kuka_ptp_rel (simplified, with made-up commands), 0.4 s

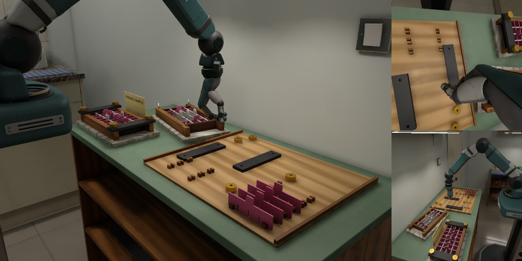R joints 5 43 95 38 -132, 607 -79 936, 42 -48 -77, -44 63 -64, 0, tips 47 49 117, 20 44 118, 5 40 110. Torso joints 703. Base. Camera -95 -826 1254, 58 74 -33, 78 -62 -1

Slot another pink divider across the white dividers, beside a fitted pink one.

PTP_REL {A1 11.52, A2 -0.08, A3 0.23, A4 0.40, A5 3.29}
